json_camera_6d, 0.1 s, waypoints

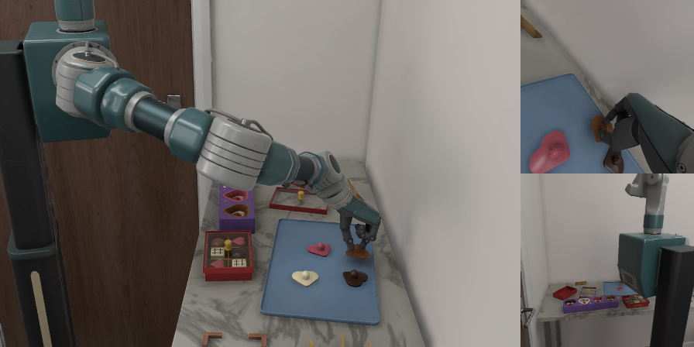R 218 159 1259, -1 92 40, 97 -9 23, 3, tips 15 34 125, 15 61 126, 7 44 70, -10 40 61, -21 39 55. Base. Camera 716, 1 -91 -42
{"arm": {"position": [0.218, 0.159, 1.259], "rotation": [-0.250, -0.389, 0.887, 0.968, -0.094, 0.232], "gripper": 0.003, "thumb": [0.015, 0.034, 0.125], "index": [0.015, 0.061, 0.126], "middle": [0.007, 0.044, 0.070], "ring": [-0.010, 0.040, 0.061], "little": [-0.021, 0.039, 0.055]}, "base": [0.000, 0.000, 0.000]}

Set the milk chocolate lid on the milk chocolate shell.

{"arm": {"position": [0.199, 0.127, 1.256], "rotation": [-0.265, -0.395, 0.880, 0.964, -0.097, 0.247], "gripper": 0.000, "thumb": [0.015, 0.042, 0.123], "index": [0.016, 0.054, 0.124], "middle": [0.007, 0.044, 0.067], "ring": [-0.010, 0.041, 0.059], "little": [-0.020, 0.040, 0.055]}, "base": [0.000, -0.001, -0.001]}
